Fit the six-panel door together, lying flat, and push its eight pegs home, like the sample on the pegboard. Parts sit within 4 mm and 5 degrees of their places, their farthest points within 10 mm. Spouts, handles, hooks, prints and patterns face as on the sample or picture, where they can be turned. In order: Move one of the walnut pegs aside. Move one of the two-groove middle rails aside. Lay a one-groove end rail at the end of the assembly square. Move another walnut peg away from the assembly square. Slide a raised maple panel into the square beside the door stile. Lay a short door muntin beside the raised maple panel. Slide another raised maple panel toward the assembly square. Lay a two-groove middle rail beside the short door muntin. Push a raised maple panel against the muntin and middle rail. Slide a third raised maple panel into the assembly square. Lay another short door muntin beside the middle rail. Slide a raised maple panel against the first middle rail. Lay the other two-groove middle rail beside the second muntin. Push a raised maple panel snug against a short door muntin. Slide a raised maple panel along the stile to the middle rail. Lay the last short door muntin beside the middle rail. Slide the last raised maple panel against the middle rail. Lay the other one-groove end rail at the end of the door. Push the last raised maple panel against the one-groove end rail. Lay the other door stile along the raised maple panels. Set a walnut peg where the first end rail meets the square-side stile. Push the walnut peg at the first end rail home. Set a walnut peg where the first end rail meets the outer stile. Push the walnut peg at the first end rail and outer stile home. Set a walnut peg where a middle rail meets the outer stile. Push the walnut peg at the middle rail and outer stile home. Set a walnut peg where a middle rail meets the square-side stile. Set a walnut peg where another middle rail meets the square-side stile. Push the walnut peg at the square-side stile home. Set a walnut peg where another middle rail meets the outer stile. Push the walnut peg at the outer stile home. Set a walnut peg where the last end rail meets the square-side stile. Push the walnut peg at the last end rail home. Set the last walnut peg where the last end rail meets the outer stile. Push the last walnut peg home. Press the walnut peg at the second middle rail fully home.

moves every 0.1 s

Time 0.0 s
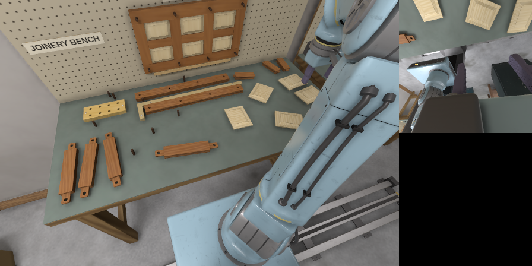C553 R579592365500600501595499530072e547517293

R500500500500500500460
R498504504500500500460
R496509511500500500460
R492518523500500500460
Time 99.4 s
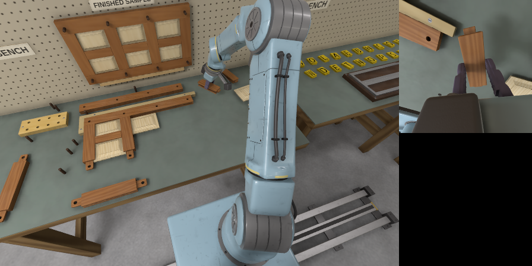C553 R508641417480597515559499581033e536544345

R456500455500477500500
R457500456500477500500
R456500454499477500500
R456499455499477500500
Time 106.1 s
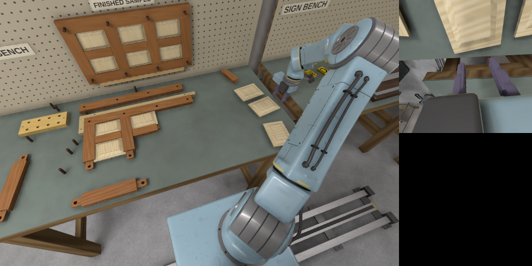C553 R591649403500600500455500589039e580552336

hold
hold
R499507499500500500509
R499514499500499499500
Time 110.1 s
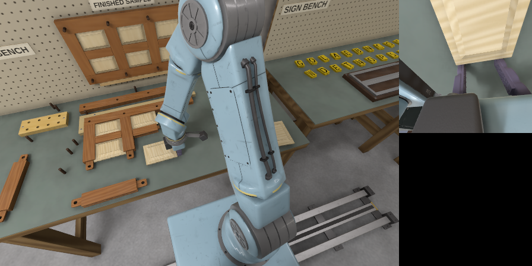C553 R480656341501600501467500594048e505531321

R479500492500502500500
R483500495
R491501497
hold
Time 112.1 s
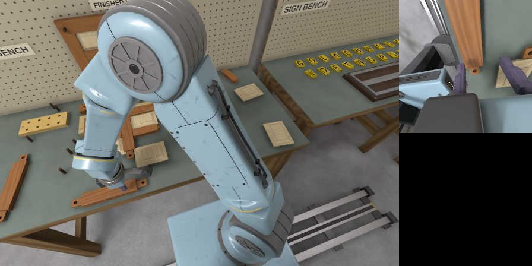C553 R438647303500600501470499595056e486529301

R485506484
R493504493
hold
R500500500
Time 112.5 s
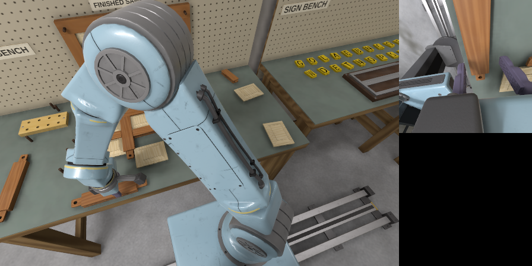C553 R435648301500600500470500595056e482531299

hold
R500501500
R500508500
R499516500
R498519501
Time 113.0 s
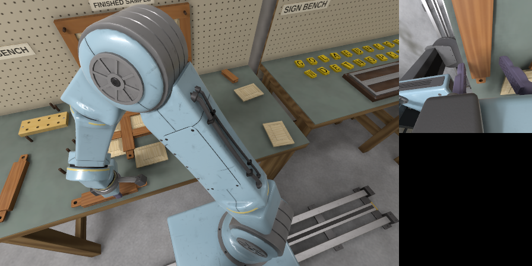C553 R435651300500600500470500595056e480533300

R499517503
R500510502
hold
R500500500
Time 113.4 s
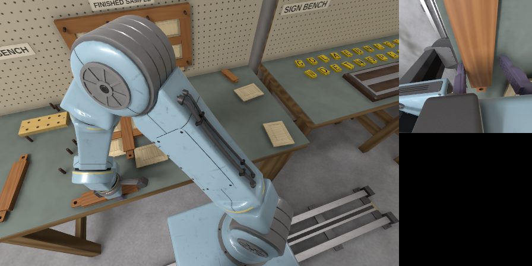C553 R434656301500600500470500595056e476535301

hold
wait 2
R500500500500500500460
R500500500500500500460
R500500500500500500460
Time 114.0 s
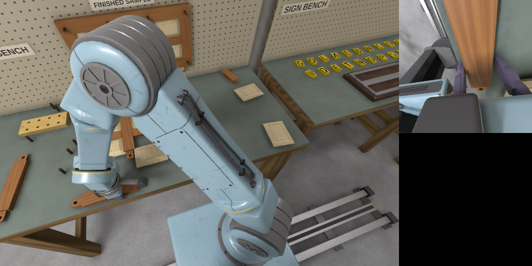C553 R434656301500600500470500595043e476535301

R500500500500500500460
R500500500500500500490
R500500500500500500490
R500500500500500500490
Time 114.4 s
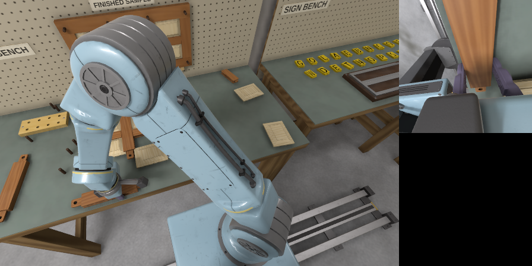C553 R434656301500600500470500595041e476535301

hold
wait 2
R500491500
R501481501500501500500
R504475508500507501500
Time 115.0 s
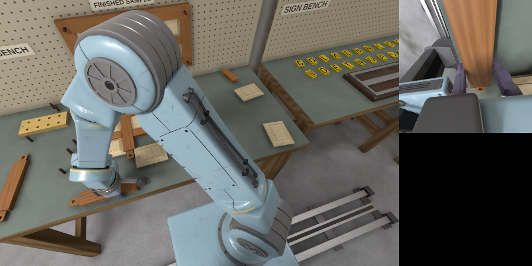C553 R434652301500600501470499595041e479533300

R508476516500514500500
R513485526500522500500
R516495533500528500500
R518499537500531500500
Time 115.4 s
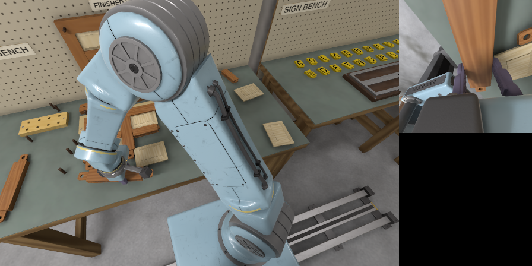C553 R440646312499600500502500600041e487529301

R519499537500531500500
R519500537500532500500
R519501537500532499500
R518500536500531499500
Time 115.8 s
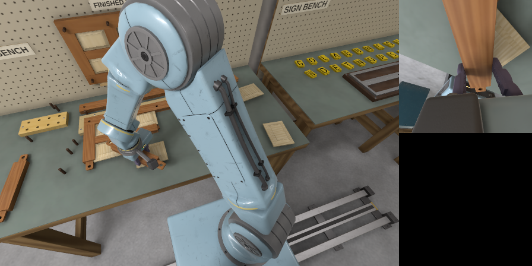C553 R448646328500600500548500588041e491529306

R518500536500531500500
R519500537500531500500
R519500537500531500500
R518501537501530500500
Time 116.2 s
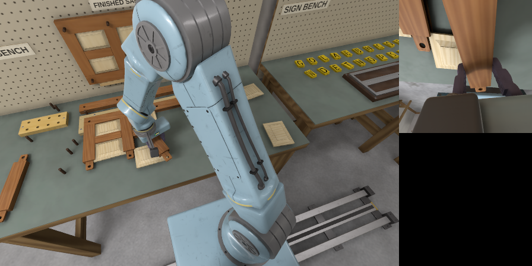C553 R457646344500600500583500556041e493530311

R518504537501527500500
R514507529500517500500
R510508520500507500500
R505505509500502500500
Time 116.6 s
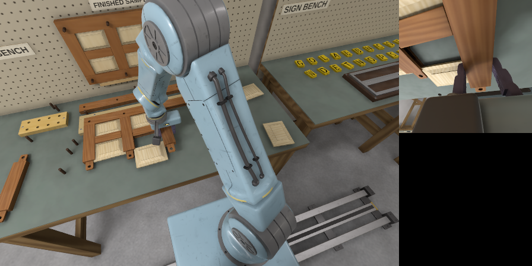C553 R463648357500600500595500531041e494533317

hold
hold
hold
R501508500
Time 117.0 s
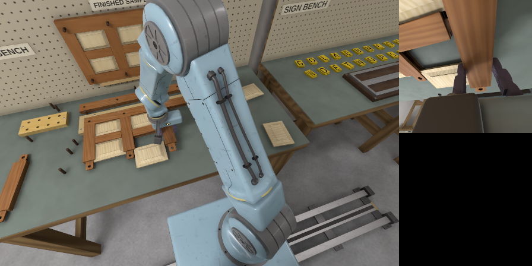C553 R464649358500600500595500530041e494533318

R501515500
R501518501
R500517500
R496511499501500500500
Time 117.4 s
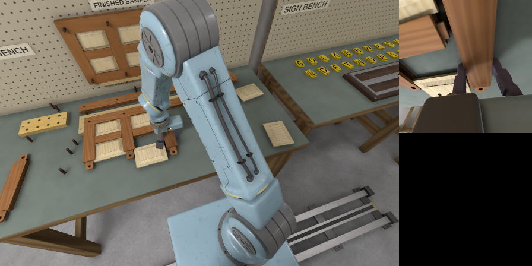C553 R464656358500600500595500530042e491537322

R492503498
R491501497
R492501497
R495501498
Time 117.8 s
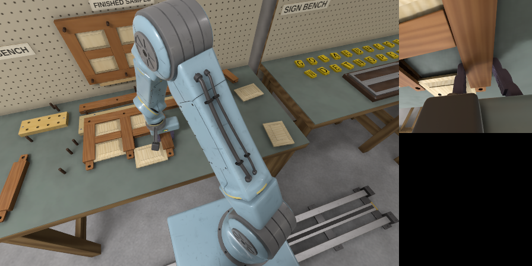C553 R460656357500600500595500531041e488538321

hold
hold
R498501506
R497501511
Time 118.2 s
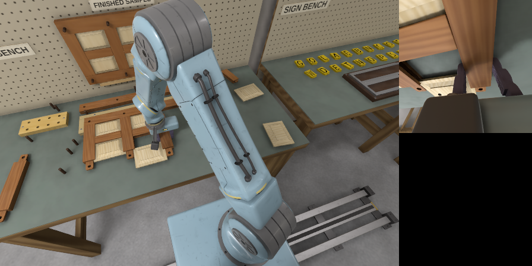C553 R460656358500600500595500530041e488538322

R496501512
R496501514
R496501515
R496501515
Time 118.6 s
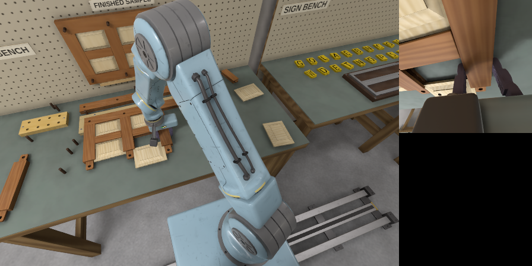C553 R459656361500600499595500530041e488539324

R496501515
R496501517
R497501514
R496501514
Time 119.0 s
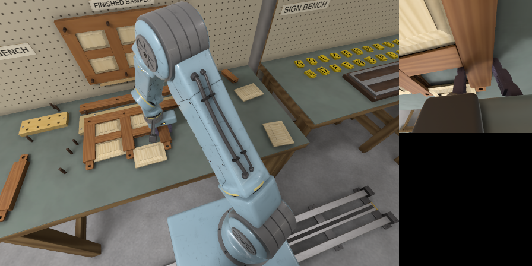C553 R457656365500600499595500530041e487541326

R496501514
R497501514
hold
R497501513
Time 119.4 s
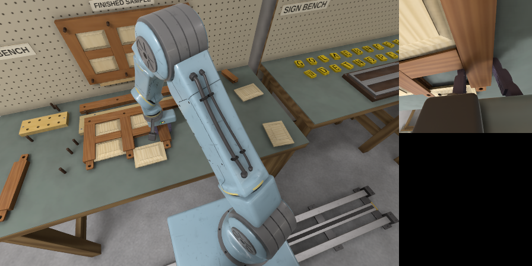C553 R457656366501600498596500529041e487542327

hold
hold
R498501507502498501510
R500500503502498501509
R501501497
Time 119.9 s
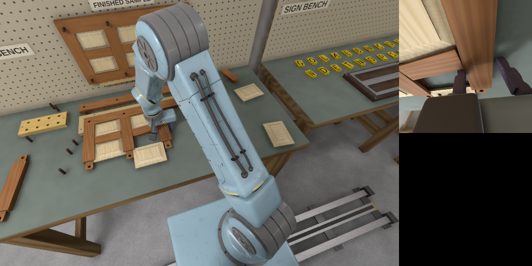C553 R457657366500600500595500530050e487542326

hold
hold
hold
hold
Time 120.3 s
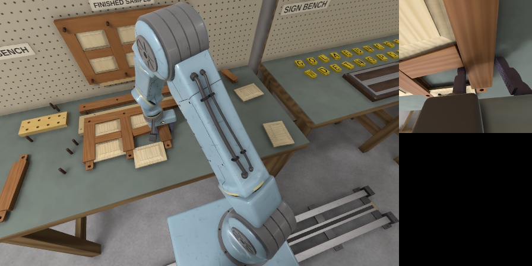C553 R457657366500600500595500531051e487541326

hold
R499491500
R498482499
R498478494
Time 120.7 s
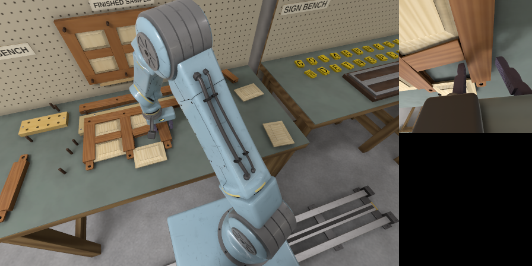C553 R457652366500600500595500531051e488539324

R498479487
R496486472
R494495458
R492499448
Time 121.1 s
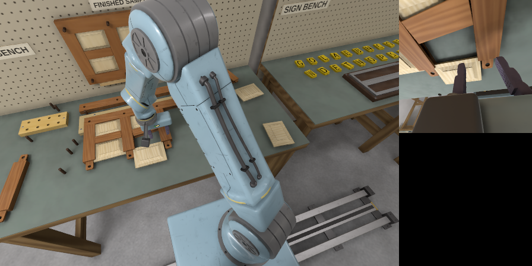C553 R455647354500600500595500531051e490533315

R493500444
R493502446
R493504451500500500500
R495506463
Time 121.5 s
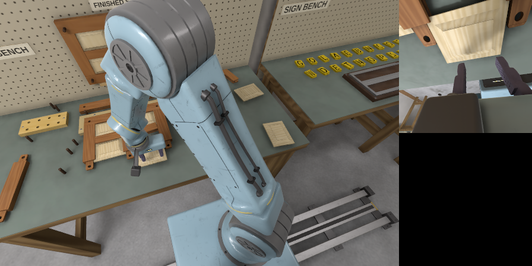C553 R451648329500600500595500531051e488529302

R497507477
R499506490
R500502497500500500500
hold
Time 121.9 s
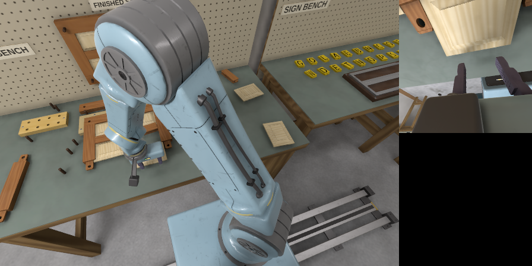C553 R451650324499600501595500531051e486529300

hold
R499506500
R499512500
R499515501
